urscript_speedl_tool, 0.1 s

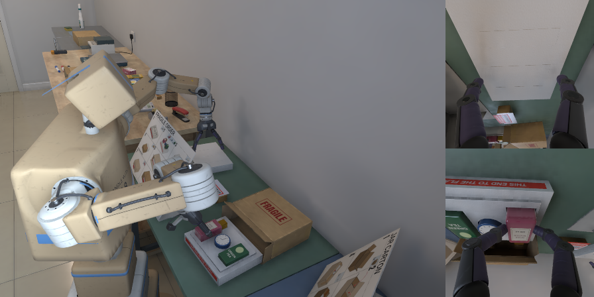R -18 794 834, 41 87 28, -56 0 83, 41, tips 0 -28 145, 0 30 146. L -27 798 1378, 10 97 -24, 92 0 39, 126, tips 0 75 146, 0 -74 147. Base. Camera 1684, 3 50 87, 100 -5 0

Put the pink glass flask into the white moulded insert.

speedl(in_tool([0.010, 0.000, 0.022, 0.00, 0.00, 0.00]), a=5) # right
rq_move(203) # right
set_thumb([0.000, 0.000, 0.000]) # right
set_index([0.000, 0.000, 0.000]) # right
speedl(in_tool([0.000, 0.000, 0.000, 0.00, 0.00, 0.00]), a=5) # left
rq_move(0) # left
set_thumb([0.000, 0.000, 0.000]) # left
set_index([0.000, 0.000, 0.000]) # left
set_base([0.000, 0.000, 0.00])
